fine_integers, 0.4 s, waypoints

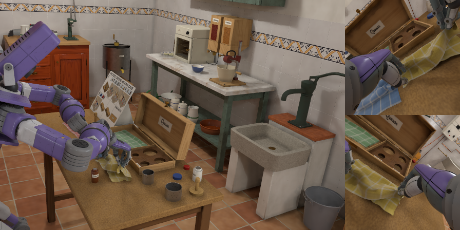R 518 -186 78, 2 0 -100, 100 2 2, 0, tips 15 40 125, 21 51 126, 4 49 125, -13 47 122. L 481 -15 36, 5 0 -100, -100 -1 -5, 17, tips 15 -30 124, 22 -63 126, 4 -62 125, -13 -64 122. Base. Camera -39 -1528 877, 48 80 -35, 87 -49 8
51804,-18597,7772,21916,22314,142,0,1542,4006,12524,2093,5056,12572,358,4893,12491,-1251,4701,12192,48141,-1530,3596,-22158,21859,-550,1734,1507,-3010,12435,2196,-6287,12573,422,-6201,12493,-1296,-6415,12198,0,0,0

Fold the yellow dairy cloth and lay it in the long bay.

51782,-18580,7752,21908,22346,136,0,1926,7530,10673,1886,3070,11657,476,4041,12024,-1250,4730,12151,50978,-1900,4338,-22259,21759,-503,2268,1515,-2813,12455,2153,-6521,12554,350,-6587,12472,-1297,-6670,12122,2,1,0
